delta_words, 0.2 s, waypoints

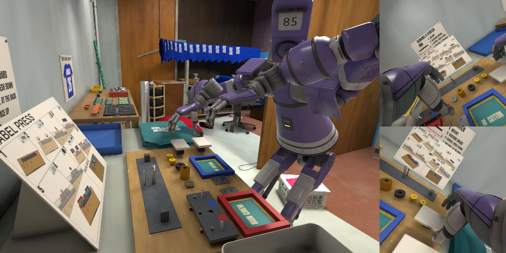R -18 282 865, -13 99 -9, -94 -15 -30, 74, tips 15 2 125, 21 91 126, 4 91 125, -12 92 122. L 106 190 663, -30 95 -9, 90 32 29, 73, tips 15 -3 125, 21 -91 126, 4 -91 125, -12 -92 122. Base. Camera 390, 1 29 96, 100 -3 0

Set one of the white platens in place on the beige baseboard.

R left 7 down 17 near 14 tipaway 4 tipright 5 open 1t500500500i500500500m500500500r500500500 L right 0 open 1t500500500i500500500m500501500r500500500 B500500500
